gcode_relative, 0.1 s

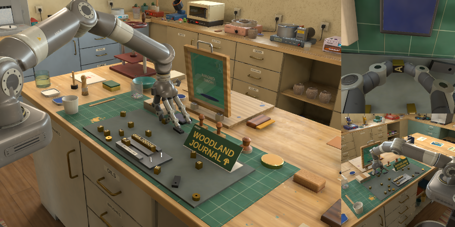R 759 -16 39, -1 -5 -100, -18 -98 5, 15, tips 0 -20 176, 30 120 161, 0 19 178, -30 116 164. Base. Camera -332 -832 693, 74 53 -42, 59 -81 2

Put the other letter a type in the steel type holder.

G91 G1 X0.1 Y0.0 Z6.5 A0.0 B0.0 C0.0 S0.3
M100 (thumb) 0.0 0.4 1.1
M100 (index) 0.0 -1.8 1.8
M100 (middle) 0.0 -1.2 -0.2
M100 (ring) 0.0 -2.1 1.6
